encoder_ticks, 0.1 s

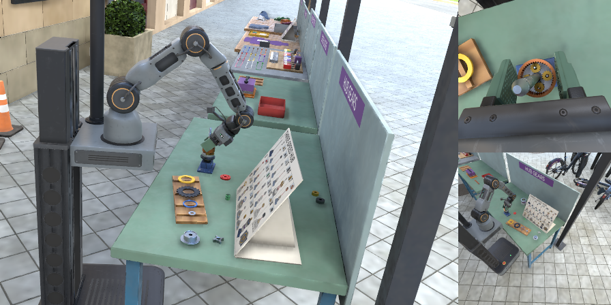R joints -3 42 106 14 75 10, 380 58 953, -67 20 -72, 28 96 0, 49. Torso joints 578. Base. Camera 227 -1645 1617, 13 92 -37, 99 -10 11
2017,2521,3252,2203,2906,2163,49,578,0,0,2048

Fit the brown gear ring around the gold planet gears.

2018,2533,3250,2205,2896,2162,44,578,0,0,2048
